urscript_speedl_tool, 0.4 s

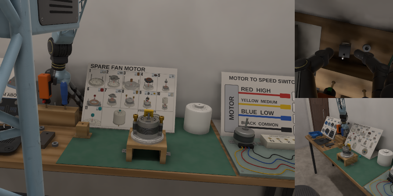R -416 431 1164, -16 97 17, 98 14 13, 47, tips 0 -36 176, 30 124 158, 0 34 178, -30 124 157. Base. Camera 1285, 2 32 95, 100 -6 0

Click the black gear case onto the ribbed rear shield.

speedl(in_tool([-0.003, 0.001, 0.011, 0.00, 0.00, 0.00]), a=5)
rq_move(175)
set_thumb([0.000, 0.000, 0.000])
set_index([0.000, 0.000, 0.000])
set_middle([0.000, 0.000, 0.000])
set_ring([0.000, 0.000, 0.000])
set_base([0.000, 0.000, 0.000])
